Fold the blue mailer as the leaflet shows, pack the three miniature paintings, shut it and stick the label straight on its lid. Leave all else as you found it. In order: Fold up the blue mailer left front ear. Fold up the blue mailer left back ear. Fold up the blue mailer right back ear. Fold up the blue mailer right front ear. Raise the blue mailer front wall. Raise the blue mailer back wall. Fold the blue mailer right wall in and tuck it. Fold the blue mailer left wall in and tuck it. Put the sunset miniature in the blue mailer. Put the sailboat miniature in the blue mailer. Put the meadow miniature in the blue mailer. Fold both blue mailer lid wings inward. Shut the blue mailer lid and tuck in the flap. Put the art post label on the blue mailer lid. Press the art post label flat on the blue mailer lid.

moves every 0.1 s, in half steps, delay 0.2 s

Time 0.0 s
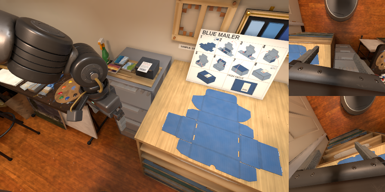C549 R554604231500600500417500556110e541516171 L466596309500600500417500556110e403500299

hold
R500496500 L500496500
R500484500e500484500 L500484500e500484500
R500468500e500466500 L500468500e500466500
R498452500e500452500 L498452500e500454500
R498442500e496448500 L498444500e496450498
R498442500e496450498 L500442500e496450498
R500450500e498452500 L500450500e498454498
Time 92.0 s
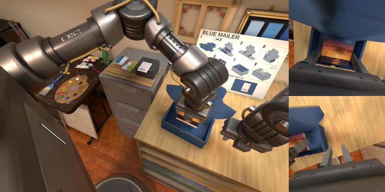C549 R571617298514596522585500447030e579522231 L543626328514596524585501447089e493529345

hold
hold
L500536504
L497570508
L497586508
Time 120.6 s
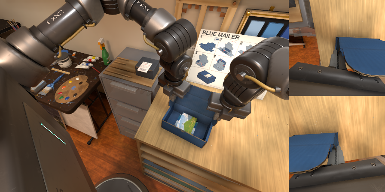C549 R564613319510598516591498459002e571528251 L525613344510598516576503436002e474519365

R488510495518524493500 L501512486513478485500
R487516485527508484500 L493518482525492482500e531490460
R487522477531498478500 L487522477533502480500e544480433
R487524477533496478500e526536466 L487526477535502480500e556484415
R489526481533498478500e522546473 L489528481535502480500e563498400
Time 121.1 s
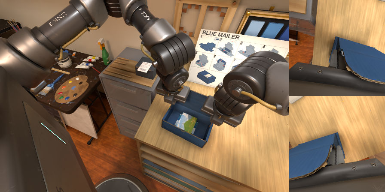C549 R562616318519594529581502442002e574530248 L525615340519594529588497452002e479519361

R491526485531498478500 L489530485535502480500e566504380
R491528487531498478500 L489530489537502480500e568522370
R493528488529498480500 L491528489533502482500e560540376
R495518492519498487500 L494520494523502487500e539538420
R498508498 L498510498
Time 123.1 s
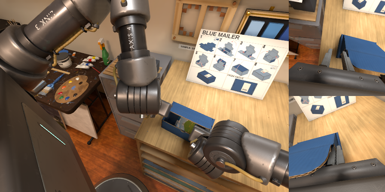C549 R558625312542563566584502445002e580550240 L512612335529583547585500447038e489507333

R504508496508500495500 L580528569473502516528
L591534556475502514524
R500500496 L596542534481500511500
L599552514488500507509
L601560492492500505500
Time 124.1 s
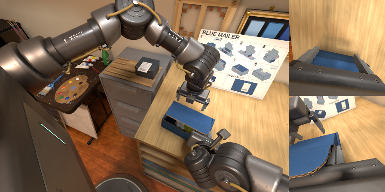C549 R558628312545554571584502446002e583558233 L551633349511598518585500447110e490532352

R498496496 L509538481
R495492490
R489490483500500502500e493498518
R489488481e485490541
R487490479e469470578
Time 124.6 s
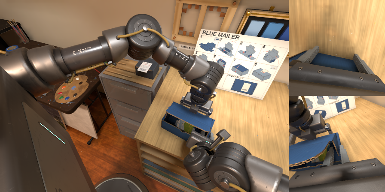C549 R557627310544554571584502446020e583558233 L555643345510598517585500447110e495546346

R493484480498502500490e453454607
R504466470488500501500e472424558
R511448455476498506500e499386486
R508432442467498514500e508352442
R490418443465498522500e496346434
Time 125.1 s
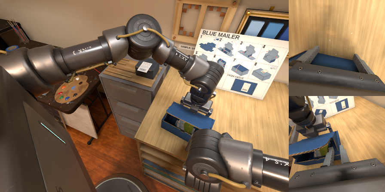C549 R555622304543559569584501446012e577549248 L555644346511598517585500447110e495546346

R474412468465498522500
R460414495465500522500
R446436527469500518500
R437468552477500515500
R451494547
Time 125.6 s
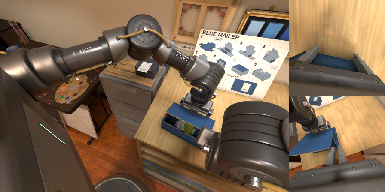C549 R551602296531582549584500446010e575516236 L555644345510598517585500447110e495546346

R476500525
hold
hold
hold
hold
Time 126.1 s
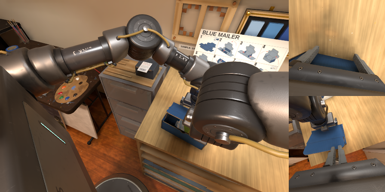C549 R543600303527586542584500446010e568510244 L555644345510598517585500447110e495546346

R497520508
R495538510
R494544504
R492536495e499520520
R491536491504500498500
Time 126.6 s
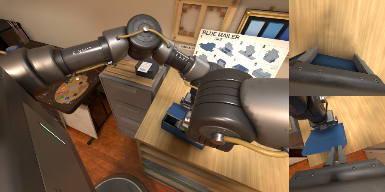C549 R543605303527586542585500447010e568512247 L555644345510598517585500447110e495546346

R492538493506500496500
R496542498508500497500
R500544504508500495500
R503546508508500495500
R507548514
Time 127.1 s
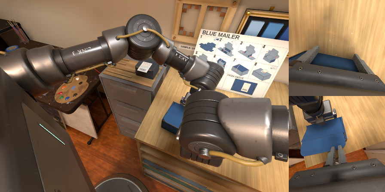C549 R541613300529584545585500447010e567518252 L555643346511598518585500447110e495546346

R511546521506500498500
R515542523
R515532523502500500500
R515526523498500502500
R515520523494500504500
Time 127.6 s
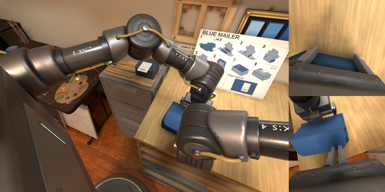C549 R542624303530582548585500447010e569530256 L555643346511598517585500447110e495546346

R516516525490500505500
R517510523488500507500
R513504521490500507500
R509504513494500506500 L502504498506502496500
R504506506 L504504502513502491500
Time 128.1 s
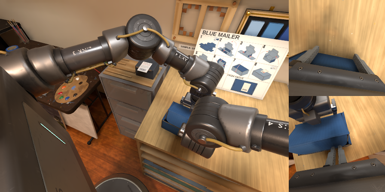C549 R545628309527587542585499447010e572535254 L555644346511598517585500447110e495546346

R502504500 L504506504519500489500
R498502496 L504506506519500489500
R493496486 L506508504517502489500e502512498
R489490479 L506508504515502491500e502520500
R491492483 L504510502510502495500
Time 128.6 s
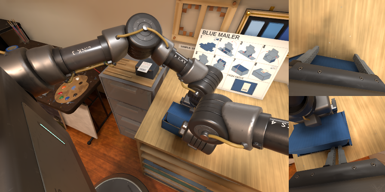C549 R545629309525588540585500447010e573536253 L556643347517595528585500447110e495545346

hold
L500508500
hold
R502500502 L500508500504500498500
hold
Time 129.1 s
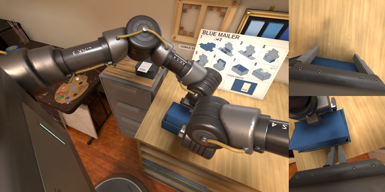C549 R544627306525588540585500447010e572534253 L557643347520593531585499447110e495547346

hold
hold
R496462502496500502500e490454497
R494430506494500504500
R508434529
R525472546496500502500
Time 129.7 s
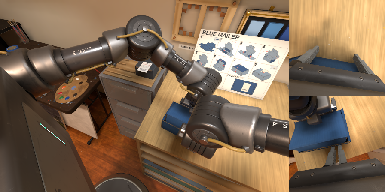C549 R544626306525589539585500447010e572532253 L557643348521593532585499447110e495547346

R527518542492500505500
R517550523487500509500
R506560506
R502552504 L500504498
R504544506 L502488500494502506500
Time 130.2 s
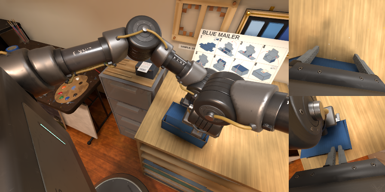C549 R547621313521592533585500447010e571529253 L557643348521592532585499447110e495547346

R504536506 L504470504487502511500e493494512
R502522500 L505468508489500509500
R500508500
hold
hold
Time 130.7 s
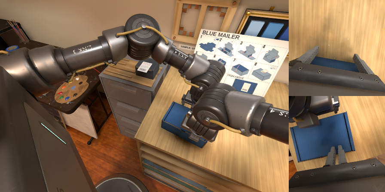C549 R547631314520593532585500447010e572537254 L557639349517595526585500447110e494546348

hold
R500486500 L479466517500500500479
R500472500498500500505 L456432533500500498460
R502464498 L437414546502500496460
R504466496500500500509 L425420547504500496460
